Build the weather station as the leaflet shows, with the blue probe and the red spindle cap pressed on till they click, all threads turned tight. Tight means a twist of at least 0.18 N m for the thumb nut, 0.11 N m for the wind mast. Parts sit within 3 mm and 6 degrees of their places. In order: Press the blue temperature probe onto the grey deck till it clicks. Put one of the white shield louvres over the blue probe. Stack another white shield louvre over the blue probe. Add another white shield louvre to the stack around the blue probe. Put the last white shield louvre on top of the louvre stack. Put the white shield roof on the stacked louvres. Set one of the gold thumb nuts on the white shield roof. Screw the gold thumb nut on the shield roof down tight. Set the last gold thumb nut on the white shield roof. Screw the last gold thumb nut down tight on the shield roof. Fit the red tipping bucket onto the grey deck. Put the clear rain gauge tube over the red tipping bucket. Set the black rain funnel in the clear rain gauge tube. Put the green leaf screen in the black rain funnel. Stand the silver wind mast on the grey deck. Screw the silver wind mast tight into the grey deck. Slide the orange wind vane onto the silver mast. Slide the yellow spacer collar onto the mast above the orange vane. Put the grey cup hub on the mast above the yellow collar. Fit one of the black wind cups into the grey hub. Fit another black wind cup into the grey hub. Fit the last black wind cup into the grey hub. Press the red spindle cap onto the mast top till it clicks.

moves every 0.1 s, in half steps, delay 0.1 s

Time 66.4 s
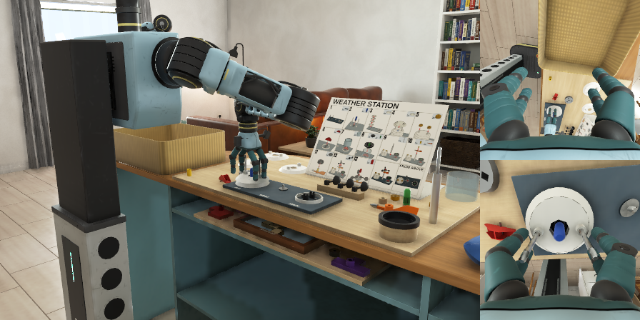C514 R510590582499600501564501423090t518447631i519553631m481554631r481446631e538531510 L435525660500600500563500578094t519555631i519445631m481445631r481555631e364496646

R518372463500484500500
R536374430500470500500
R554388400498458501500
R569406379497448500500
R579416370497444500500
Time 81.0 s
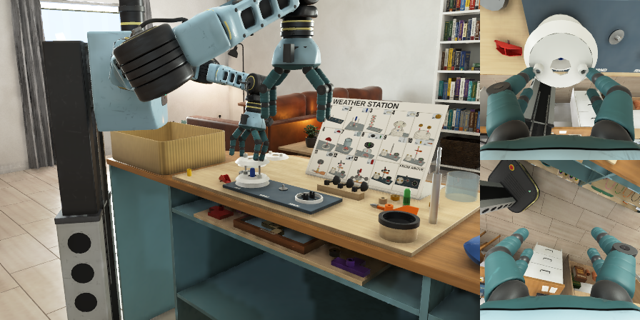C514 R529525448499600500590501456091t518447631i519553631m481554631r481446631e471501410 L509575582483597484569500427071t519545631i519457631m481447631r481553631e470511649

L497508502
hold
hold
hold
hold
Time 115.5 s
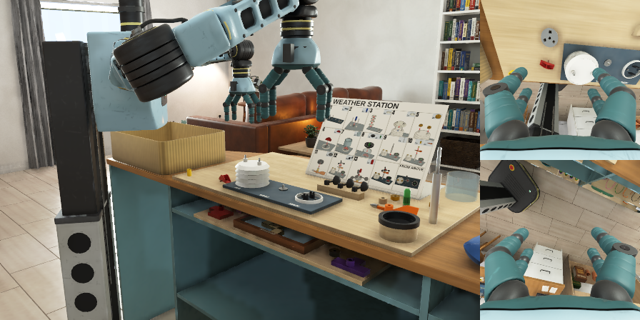C514 R529525449499600500590501456091t518447631i519553631m481554631r481446631e471501410 L506547608502600498575498434094t519555631i519445631m481445631r481555631e449502658

L484390615504484502500
L484400605501484502500
L487418585501488502500
L490442561501490502500
L494466536
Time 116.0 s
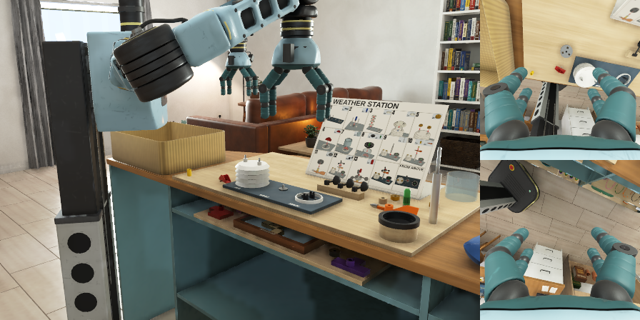C514 R529525449499600500590501456091t518447631i519553631m481554631r481446631e471501410 L503528628501600499581499442094t519555631i519445631m481445631r481555631e438499660

hold
hold
L497496502
hold
hold
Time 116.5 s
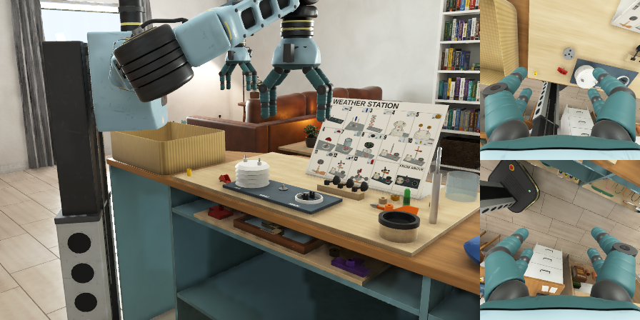C514 R529525449499600500590501456091t518447631i519553631m481554631r481446631e471501410 L503525632500600500582499443094t519555631i519445631m481445631r481555631e437498660

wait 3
L498498497
hold
hold
L497500500
hold
hold
B500500501
B500498507
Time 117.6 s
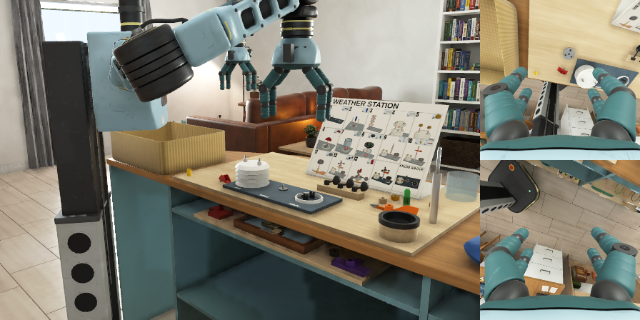C514 R529525449499600500590501456091t518447631i519553631m481554631r481446631e471501410 L503525631500600500582500443094t519555631i519445631m481445631r481555631e437498660

B501495517
B502491529
B502488539
B503486548
B504484556
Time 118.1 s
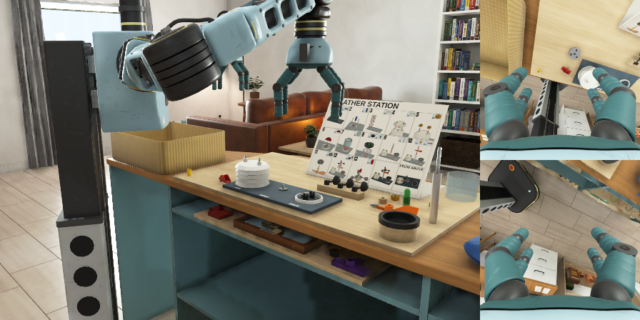C514 R538525455499600500593500464091t518447631i519553631m481554631r481446631e482501411 L494525635500600500587500451094t519555631i519445631m481445631r481555631e429498658

B504481564
B504479571
B505478576
B506477580
B506476582
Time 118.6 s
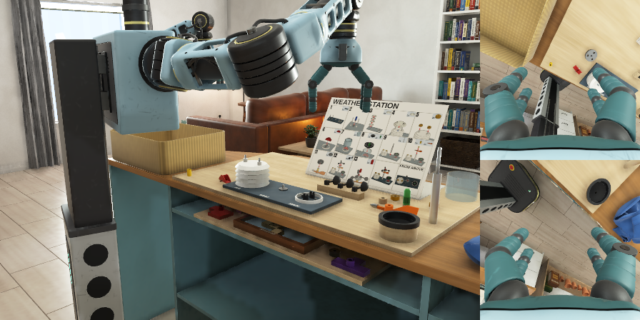C514 R557525476499600500599500488091t518447631i519553631m481554631r481446631e512501418 L471525639501600500597499474094t519555631i519445631m481445631r481555631e403498646

B506475584
B506475584
B505476582
B505477579
B505479575
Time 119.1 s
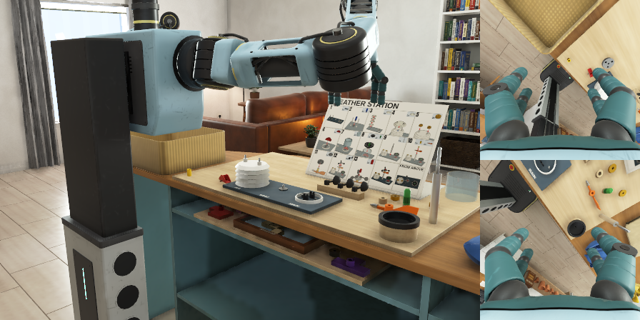C514 R573525506499600500598501518091t518447631i519553631m481554631r481446631e547501438 L443525636500600500600500504094t519555631i519445631m481445631r481555631e375498623

B505480569
B504482562
B503484554
B503487545
B502489536
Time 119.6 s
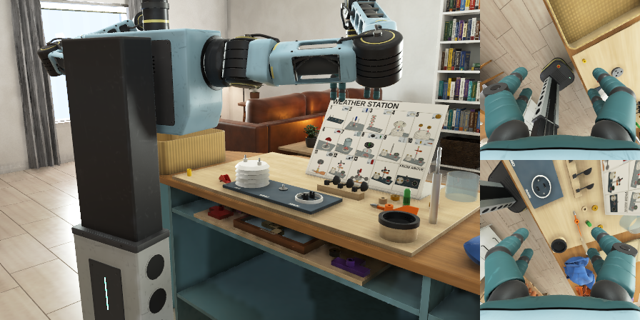C514 R579525532499600500592501540091t518447631i519553631m481554631r481446631e570501461 L422525629500600500596500526094t519555631i519445631m481445631r481555631e359498599

B501492526
B501496515
hold
hold
hold
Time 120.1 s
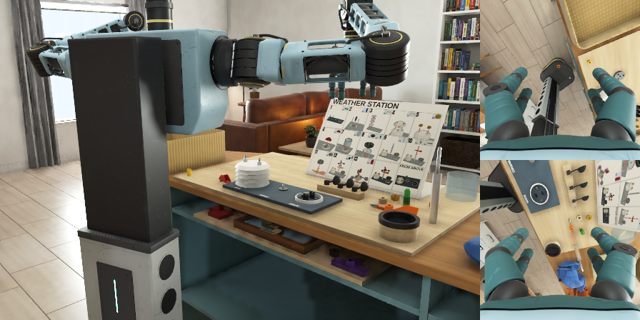C514 R580525539500600500589501546091t518447631i519553631m481554631r481446631e577501470 L416525626500600500594500533094t519555631i519445631m481445631r481555631e354498590

hold
hold
hold
hold
hold
hold
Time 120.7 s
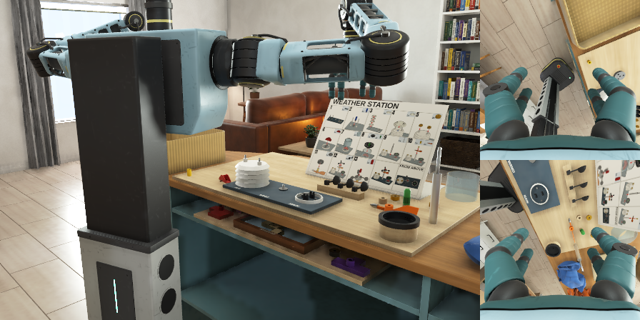C514 R579525539500600500589501546091t518447631i519553631m481554631r481446631e576501470 L416525626500600500595500533094t519555631i519445631m481445631r481555631e354498591

hold
L499500498
R499500498
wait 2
R516526498499506498500t500509500i500491500m500492500r500508500
R534554500496512498500t500512500i500488500m500488500r500511500
R556588502493518497500t500512500i500488500m500488500r500511500
R568610503492522496500t500512500i500488500m500489500r500511500
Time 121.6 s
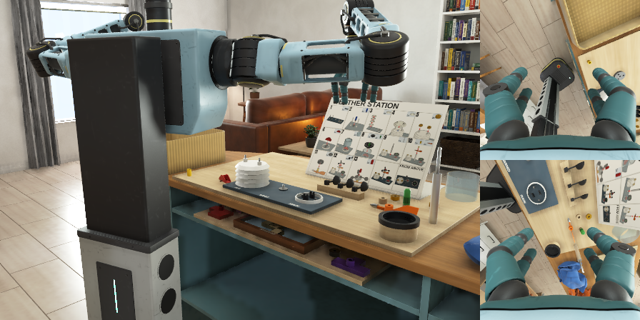C514 R582529540500600498590501543073t518456631i519545631m481546631r481454631e576501469 L416525626500600500595500533094t519555631i519445631m481445631r481555631e355498591

R578626503491526494500t500512500i500488500m500488500r500511500
R581632503491528494500t500512500i500488500m500488500r500511500
R583634502491528494500t500505500i500494500m500489500r500511500
R583634502489528495500t500504500i500495500m500495500r500505500 L498500497
R583636502489526495500i500496500m500496500r500505500
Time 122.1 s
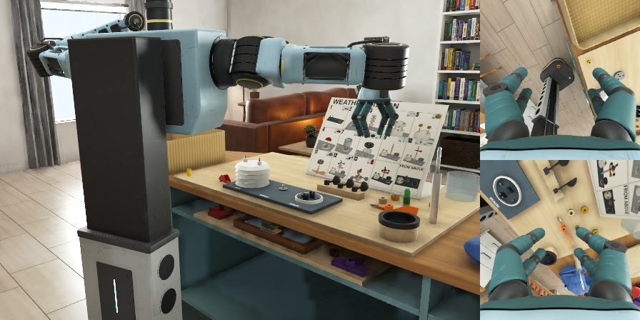C514 R598554541501600491597502526044t518471631i519531631m481530631r481469632e577505471 L416525626500600500595500533094t519555631i519445631m481445631r481555631e354498591

R583636502491526494500t500506499i500491498m500492498r500508498
R578634503491524494500t500501500i500499500m500498500r500502500
R570628501491522494500i500500501
R551606503494518495500i500502501
R532584499497512495500r500499500
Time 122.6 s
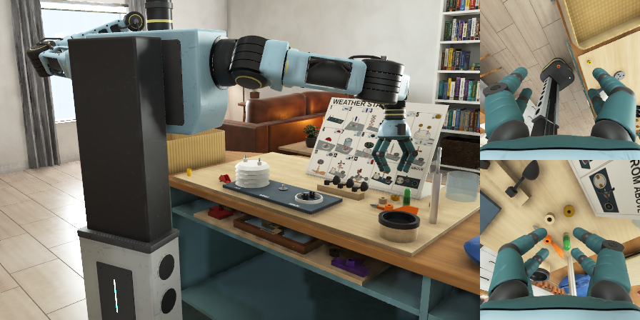C514 R613580542500599484600502509037t518473631i519527631m481526631r481473631e578514482 L416525626500600500595500533094t519555631i519445631m481445631r481555631e354498590

R514550500
R506526498
hold
hold
R499500498
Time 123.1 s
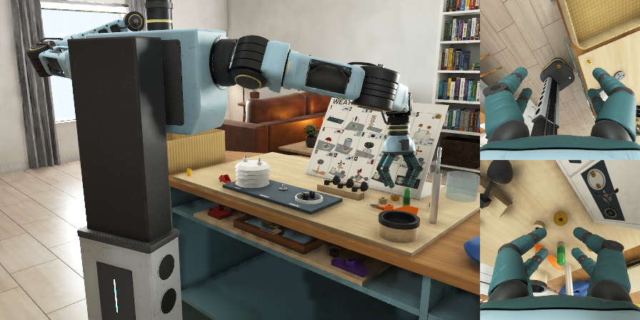C514 R616588542501599483600500505038t518473631i519527631m481527631r481473631e578518487 L416525626500600500595500533094t519555631i519445631m481445631r481555631e354498590

hold
R499502498
R497522500
R498544501
R498558501
R498556501
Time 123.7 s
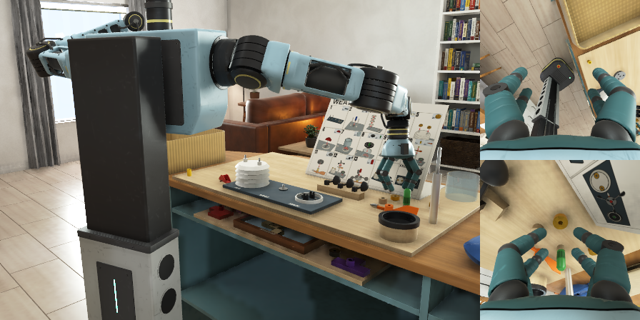C514 R616591542501599483600500505038t518473631i519527631m481527631r481473631e578519487 L416525626500600500595500533094t519555631i519445631m481445631r481555631e354498590

R497540500
hold
R498508497
hold
hold
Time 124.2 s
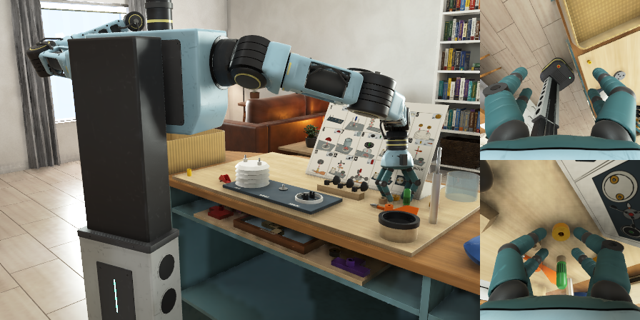C514 R616599543501599483600500505038t518473631i519527631m481527631r481473631e577522490 L416525626500600500595500533094t519555631i519445631m481445631r481555631e354498590

hold
Rt500511500i500489500m500489500r500511500
Rt500508498i500488497m500488497r500512497
Rt500504500i500496500m500496500r500504500
Ri500499500m500496500r500504500
Rt500512496i500482494m500483494r500516494
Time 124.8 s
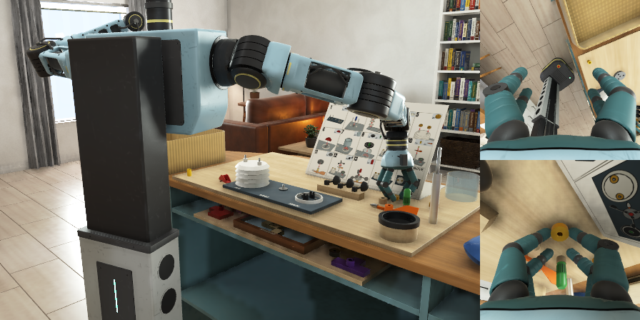C514 R616599542501599483600500505023t518480630i519520631m481518630r481482630e577522490 L416525626500600500595500533094t519555631i519445631m481445631r481555631e354498590

Rt500524489i500465481m500467481r500533482
Rt500530484i500458472m500462473r500537474
Rt500525487i500462476m500476483r500524484
R494480502500498500500t500524490i500464479m500479487r500522487
R486450505500490500500t500522490i500465480m500481488r500520488
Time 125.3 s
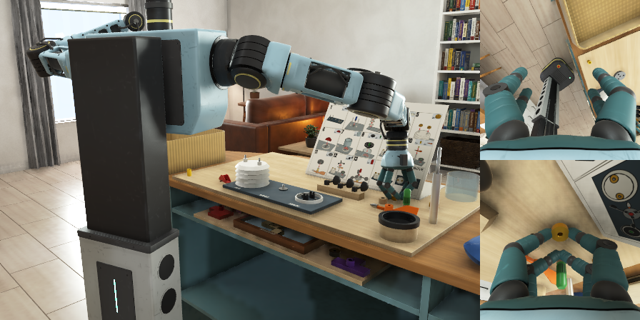C514 R616599542501599483600500505018t518483629i519518630m481504625r481495625e577522490 L416525626500600500595500533094t519555631i519445631m481445631r481555631e354498590

R466416514500476500500t500521491i500467481m500482489r500519489
R438390527500456500500t500520492i500468483m500483490r500517490
R416376538500440500500t500519492i500470484m500484491r500515491
R401370544498428501500t500518493i500471485m500485492r500514492
R388378550498422501500t501517493i500472486m500486492r500513493
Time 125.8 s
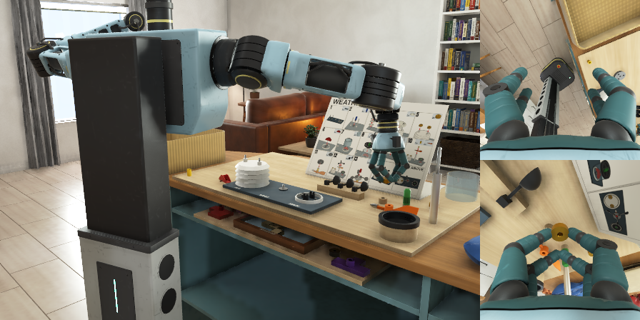C514 R609584546505599484597499524019t518483630i519518631m481505626r481494626e578516485 L416525626500600500595500533094t519555631i519445631m481445631r481555631e354498590

R376394557498420501500t501517494i500473487m500487493
R365420562498418501500r500512494e504490534
R354448568498418501500t500516494i500474488m500488494e503500552
R348470572498420501500i500475488r500511494
R343486573498420501500t500515494i500476489m500490495r500510495
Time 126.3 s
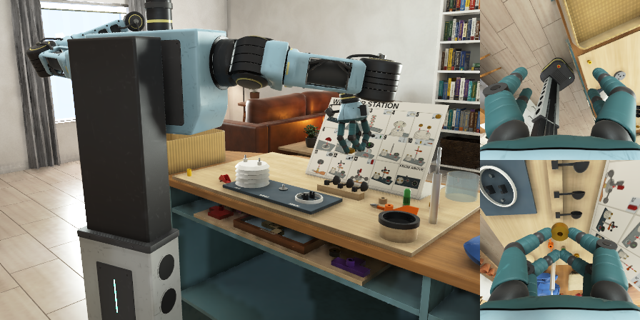C514 R585565557513598488571499570019t519482630i519518631m481505626r481494626e579513487 L416525626500600500595500533094t519555631i519445631m481445631r481555631e354499591

R342494574498422501500t500515495i500477490
R340496573500422503500t500514495m500491495r500509496
R340498573501424502500i500478490
R342500574501424502500i500478491m500492496r500508496e470504615
R342504571501424502500t500513495i500479491e460496620
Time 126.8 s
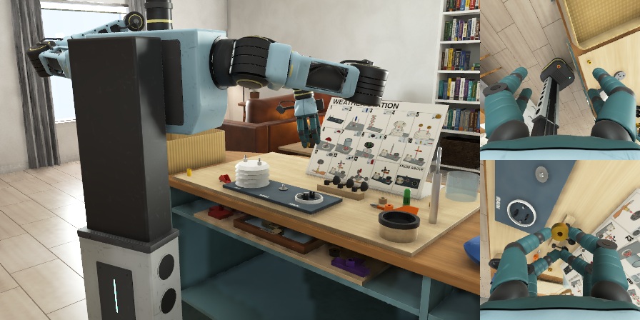C514 R555563572517598495526500596019t519482630i519518631m481505627r481494627e576517505 L416525626500600500595500533094t519555631i519445631m481445631r481555631e354498591

R343508573501424502500m500493496r500507496e453486620
R346516571501424502500m500493497r500507497e443484617
R351522570501426502500t500513496i500480492e434490611
R372528558501436502500
R401534544501450502500
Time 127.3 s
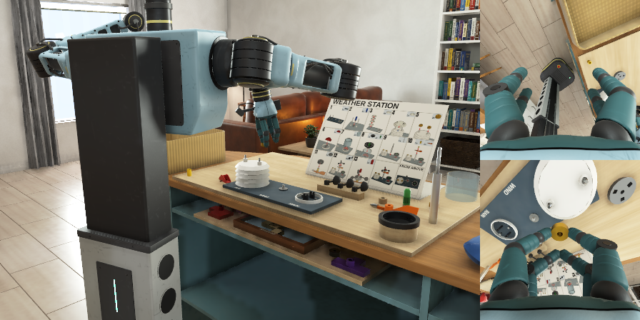C514 R525566587518598504476501597019t519482630i519518631m481506627r481494627e567515528 L416525626500600500595500533094t519555631i519445631m481445631r481555631e354499591

R438532527501466502500
R468522513t500511496i501481492m500495497r500505497
Ri501482493m500496498r500504498
Rt500510496i501483493r500503498
R500502497501498502500t500510497i501484494m500497499r500503499
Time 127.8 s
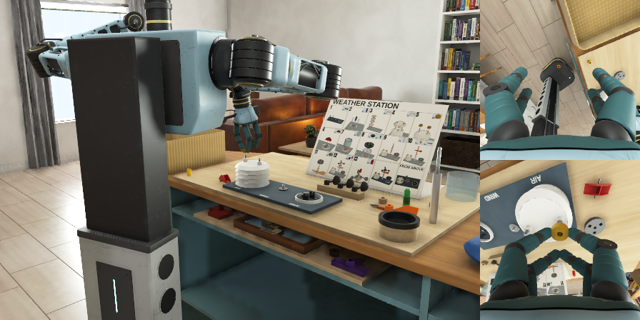C514 R511571593516598508454501589020t519482631i519518631m481506627r481493627e559517537 L416525626500600500595500533094t519555631i519445631m481445631r481555631e354499591

R500500497i501484494
Ri501482493m500495498r500505498
hold
Ri501483493m500496498r500504498
Ri501484494
R502498496
Ri501485495m500497499r500503499
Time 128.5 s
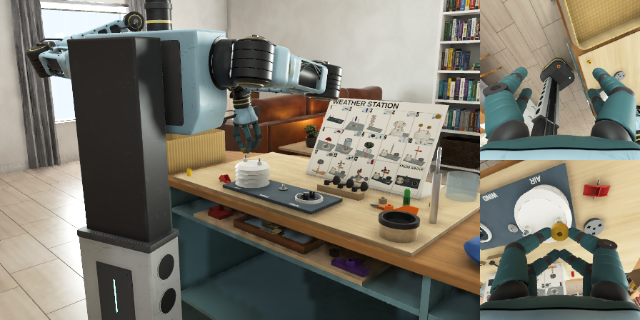C514 R511571593515599508453500588020t519482631i519518631m481506627r481493627e559517537 L416525626500600500595500533094t519555631i519445631m481445631r481555631e354499591

Rt499510497i501485495
Ri501485494m500498499r500502499
Rt500509497i501485494
Rt500508497i501486495m500499499r500501499
Ri501486495
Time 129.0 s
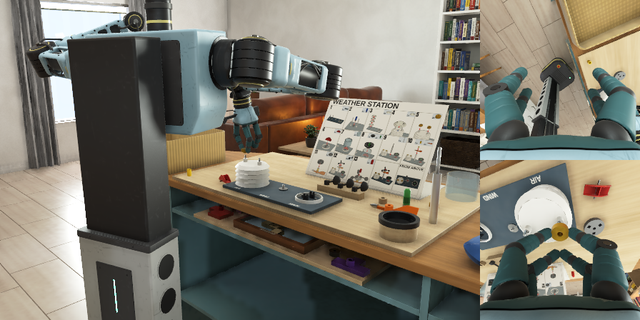C514 R511571593515599508453500588020t518482631i519518631m481506627r481493627e560517537 L416525626500600500595499533094t519555631i519445631m481445631r481555631e354499591

R502500496i501486495
Rt500509497i501484494m500497499r500503499
R502502496t500511497i501482493m500495498r500505498
R502506496t500511496i501481492m500494497
R500510497i501482493r500505498
R500514497t500510496i501483493m500496498r500504498
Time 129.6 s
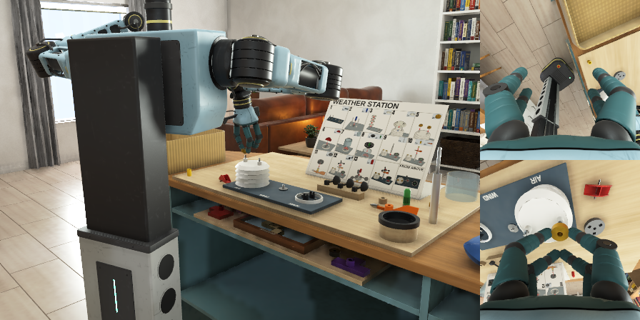C514 R511571593515599508453500588020t518482631i519518631m481506627r481493627e560517537 L416525626500600500595499533094t519555631i519445631m481445631r481555631e354499591

R500514497t500510497i501483494m500497499
R500514497i501484494r500503499
R500514497i501482493m500496498r500504498
Ri501483493
Ri501483493m500496498
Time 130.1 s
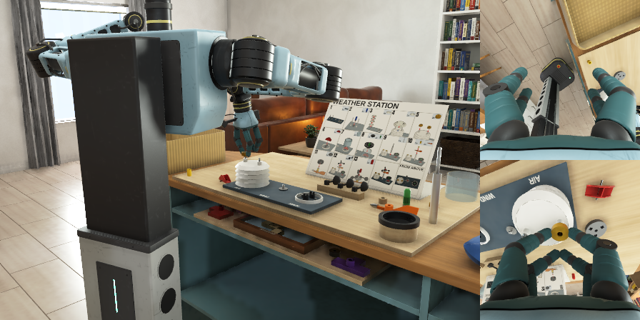C514 R511574593515598508453500588020t518482631i519518631m481506627r481493627e559518537 L416525626500600500595499533094t519555631i519445631m481445631r481555631e354499591

Rt500510497i501484494m500497499r500503499
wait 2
R502500499500498500500t500505498i501492497m500499499r500501499
R502500499500494500500t500501500i500501500m500500499r500500499
R500500500498482504500t500498500i500502500m500502500r500498500
R501502502496470508500t500496500i500504500m500504500r500496500
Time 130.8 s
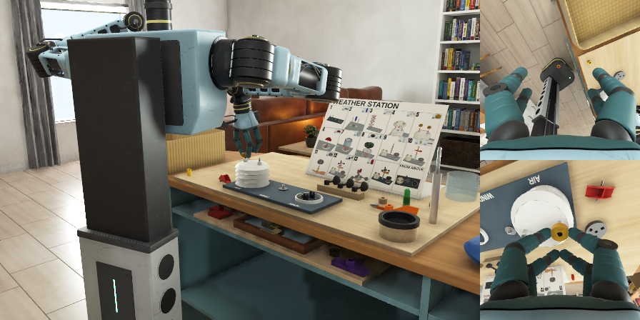C514 R511575593515599508452500587022t518481631i519519631m481507627r481492627e559518536 L416525626500600500595499533094t519555631i519445631m481445631r481555631e354499591

R501502502492472513500t500494500i500506500m500511502r500490502
R501502502490482517500t500494500m500513503r500488503
R503500500488492518500t500498500i500502500m500512503r500489503
R503500500487496519500m500508502r500492502
R502500499490498514500m500505501
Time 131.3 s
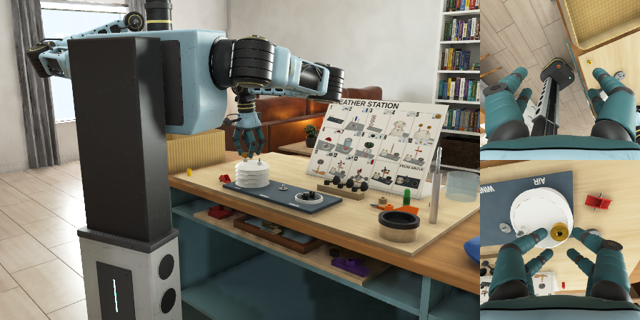C514 R511575594505600503440500580034t518475631i519525631m481520630r481480630e560519535 L416525626500600500595500533094t519555631i519445631m481445631r481555631e354499591

Rr500497501
hold
hold
hold
Rt500505500i500495500m500496500r500505500
R502500496500502500500
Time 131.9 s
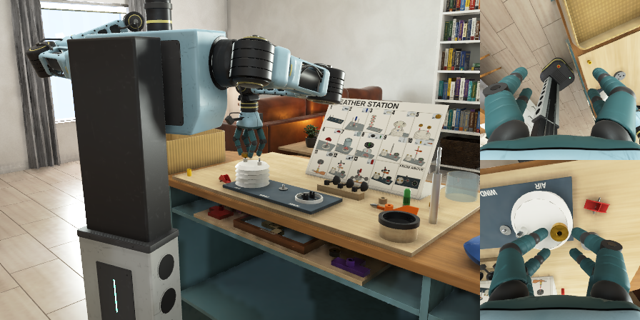C514 R511576594500600500440500580033t518475631i519524631m481523631r481476631e561519535 L416525626500600500595499533094t519555631i519445631m481445631r481555631e354499591

Rt500505500i500495500r500505500
R502500496500504500500t500505500i500495500m500496500r500505500
R502500496500504500500t501500500m500496501
R502500496500508500500t500506498i500491497m500492498r500509497
R503500493500524500500t500517492i500474488m500477489r500523488
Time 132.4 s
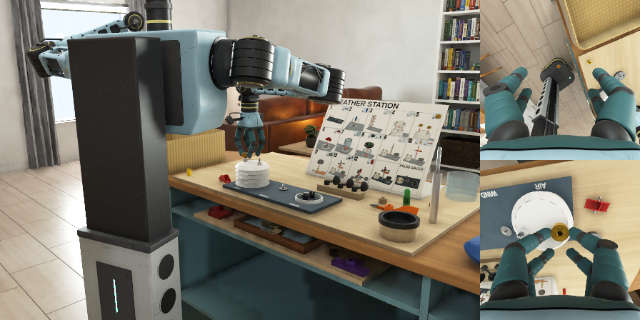C514 R511576594500600500441500581023t518480631i519520631m481517631r481484631e561519535 L416525626500600500595499533094t519555631i519445631m481445631r481555631e354499591

R505500489500546500500t500525488i500464479m500468480r500533480
R506498484500584500500t500522490i500468482m500478486r500522486
R506498478500618500500i500469484m500483491r500517491
R503498473500644500500t500520492i500470485m500485492r500515492
R497498472500656500500t500519492i500471485r500514492
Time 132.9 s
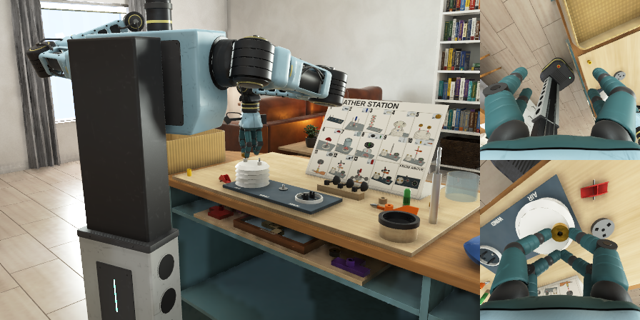C514 R512576591500600500484500599019t518483630i519518631m481506626r481496626e562520533 L416525626500600500595500533094t519555631i519445631m481445631r481555631e354499591

R493498473500660500500t501518493i500472487m500486493r500513493
R489498474500662500500t501517494i500473488m500487494r500512494e497528490
R484498477500662500500i500474488m500488494r500511494e493532493
R480498482500662500500t500516494i500475489m500489494r500510495
R476500487500662500500t500514495i500477490m500491495r500509496
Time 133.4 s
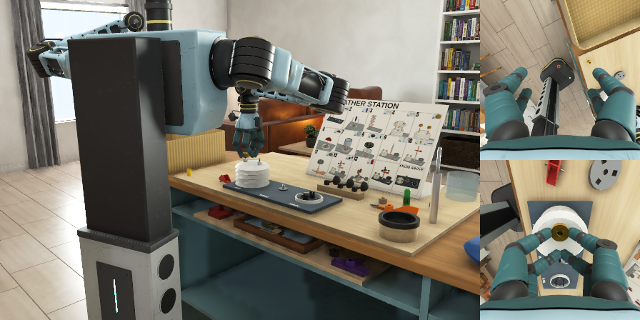C514 R510576587500600500579500561019t519483630i519518631m481506627r481495626e562525531 L416525626500600500595499533094t519555631i519445631m481445631r481555631e354499591

R475498493500662500500t500513496i500479492m500493497r500507497
R476500497500662500500t500512496i500481492m500495497r500505497
R476500505500662500500t500511496i500482493m500496498r500505498
R479500508500662500500t500510496i500483493m500497498r500503498e476518515
R480500514500662500500t500510497i500484494m500497499r500502499e477512516
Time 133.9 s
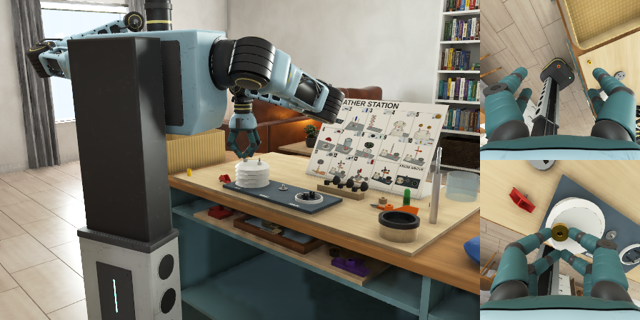C514 R506576587500600500591500458020t518482631i519518631m481507627r481495627e559531531 L416525626500600500595499533094t519555631i519445631m481445631r481555631e354499591

R486498518500662500500t500509497m500497499e477510516
R490500520500662500500t500510497r500503499e481500518
R495500521502662499500e483502517
R499500523502662499500
R506498523500662500500e489498513
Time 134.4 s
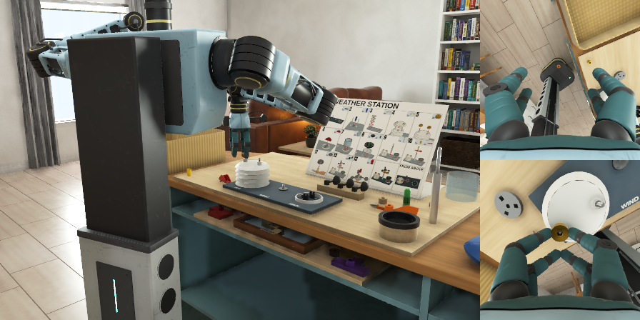C514 R503576591500600500504500400020t518482631i519518631m481507628r481494627e555532535 L416525626500600500595500533094t519555631i519445631m481445631r481555631e354499591

R512498521500662500500e491500509
R516500518500662500500
R519500513500662500500t500509497i500485494m500498499r500502499e498500501
R523500508500662500500e500502497
R525500504500662500500
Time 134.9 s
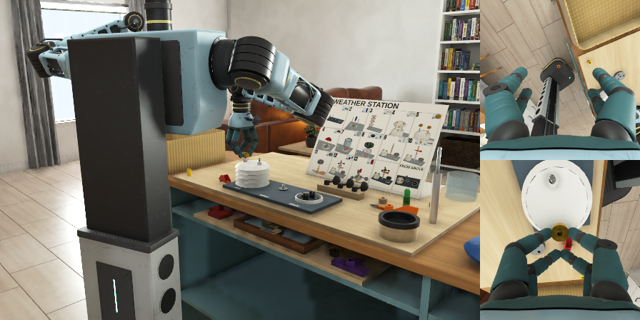C514 R505576595500600500413500450020t518482631i519518631m481508628r481494627e553533536 L416525626500600500595499533094t519555631i519445631m481445631r481555631e354499591

R526500499500662500500
R525498494500654500500
R519498492500614500500
hold
hold
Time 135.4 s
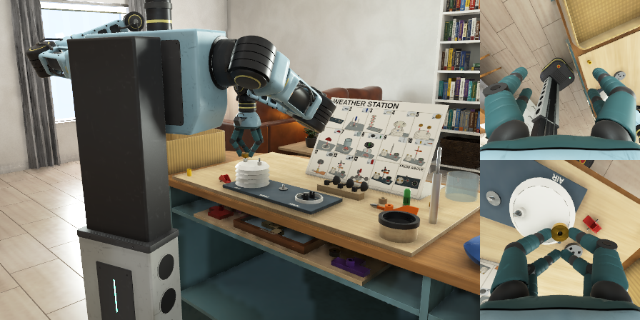C514 R510576595499600500410500544020t518482631i519518631m481508628r481494627e553536533 L416525626500600500595499533094t519555631i519445631m481445631r481555631e354499590

hold
hold
hold
Rt501507498i500488496
R500498497500494500500t500502500i500496499m500499500r500501500
R497496500500482500500t500499500i500501500m500501500r500499500
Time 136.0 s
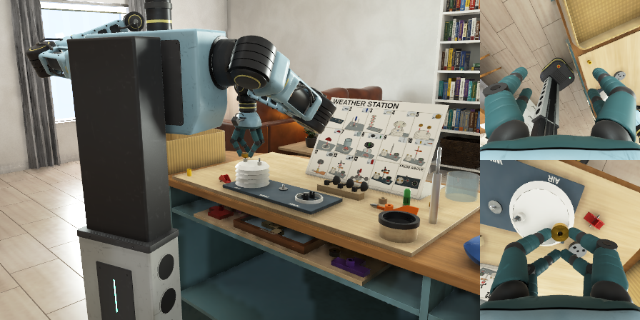C514 R510576595500600500413500550020t518482631i519518631m481508628r481494627e553536533 L416525626500600500595499533094t519555631i519445631m481445631r481555631e354499591

R496492501500462500500t500497500i500503500m500503500r500497500
R488484501500424500500t500495499i500505499m500505500r500495500
R483478500500388500500t500494500i500506500m500511502r500487503e511454522
R479480498502362499500t500497500i500503500m500512503r500487503e514448522
R477488495500350500500m500510502r500489502
